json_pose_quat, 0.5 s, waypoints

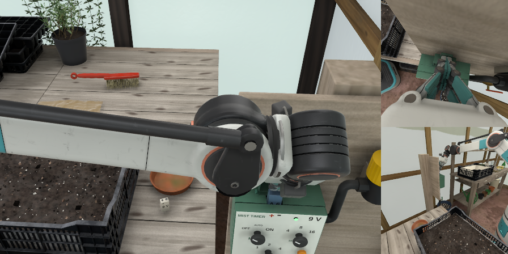R 786 -351 437, 37 46 -81, 78 -63 0, 0. Camera 385 -657 928, 44 65 -62, 83 -56 -1
{"arm": {"position": [0.786, -0.351, 0.437], "rotation": [0.134, -0.857, -0.411, -0.281], "gripper": 0.000}}

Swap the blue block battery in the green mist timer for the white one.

{"arm": {"position": [0.768, -0.375, 0.432], "rotation": [0.225, -0.770, -0.370, -0.468], "gripper": 0.046}}
